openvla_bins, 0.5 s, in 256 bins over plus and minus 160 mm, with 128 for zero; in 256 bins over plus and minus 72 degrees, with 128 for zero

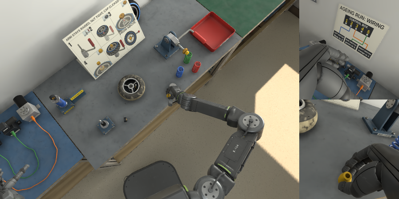R 111 -24 1153, -30 32 90, -14 -95 29, 16, tips 13 26 105, 20 54 105, 5 56 105, -8 33 51, -18 33 47. L -465 234 672, -5 -64 77, 99 -11 -3, 81, tips 13 10 103, 18 -89 104, 3 -89 105, -11 -90 102, -24 -88 86. Base. Camera 1125, -1 -29 -96

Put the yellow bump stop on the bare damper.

128 123 111 128 128 128 4 128 128 128 128 128 128 128 128 128 128 129 128 128 129 128 128 128 128 128 128 128 255 128 128 128 128 128 128 128 128 128 128 128 128 128 128 128 128 128 128
